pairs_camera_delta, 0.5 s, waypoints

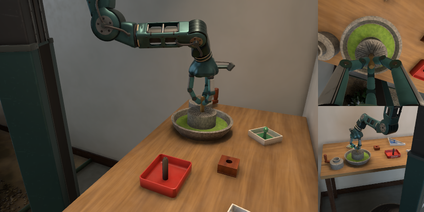R 155 -20 816, 3 93 36, -55 31 -78, 7, tips 0 -12 151, 12 7 151, -9 5 151. Base. Camera 399, -1 -93 -37

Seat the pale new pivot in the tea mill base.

position x=+0 y=-3 z=-1 rotation rx=+0.7 ry=-0.3 rz=+0.6 grip=+5 thumb thumb_x=+0 thumb_y=-3 thumb_z=+0 index index_x=+1 index_y=+1 index_z=+0 middle middle_x=-3 middle_y=+1 middle_z=+0 | base forward=+1 left=+0 turn_left=+0.0
